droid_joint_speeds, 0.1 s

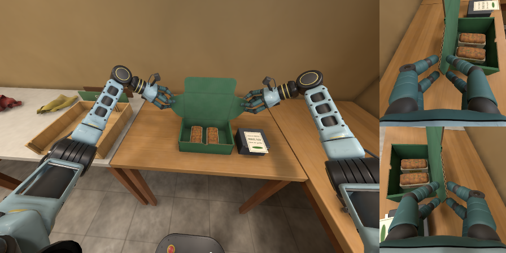R joints 62 35 -30 62 92 -86 21, 637 -211 184, 26 74 -62, 97 -20 16, 11, tips 19 -14 131, 19 13 131, -19 14 131, -19 -13 131. L joints 60 28 -29 68 85 -83 29, 638 137 184, 26 -74 -62, -97 -20 -17, 12, tips 19 13 131, 19 -15 131, -19 -14 131, -19 14 131. Torso joints 625. Base. Head 4 45. Camera 136 6 527, 70 6 -71, 8 -100 0

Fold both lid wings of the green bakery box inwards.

[-0.02, -0.02, -0.01, 0.02, -0.01, 0.03, 0.01, 0.98, 0.000, 0.015, 0.004, 0.000, -0.012, 0.001, 0.000, -0.014, 0.001, 0.000, 0.016, 0.001, -0.02, -0.01, -0.01, 0.01, -0.01, 0.02, 0.00, 0.97, 0.000, -0.015, 0.000, 0.000, 0.000, 0.000, 0.000, 0.018, 0.000, 0.000, -0.015, 0.000, 0.000, 0.000, 0.000, 0.00, 0.00, 0.00]
